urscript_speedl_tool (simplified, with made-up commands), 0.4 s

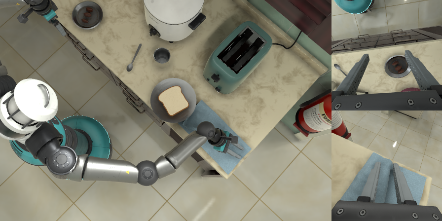R 314 1360 101, 68 66 -31, -39 -3 -92, 27. L -427 1199 587, 0 100 0, -69 0 72, 80. Camera 2188, 1 98 20, 100 -1 0

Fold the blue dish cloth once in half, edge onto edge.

right: speedl(in_tool([-0.009, 0.000, 0.008, 0.00, 0.00, 0.00]), a=5)
right: rq_move(170)
left: speedl(in_tool([0.000, 0.000, 0.000, 0.00, 0.00, 0.00]), a=5)
left: rq_move(0)
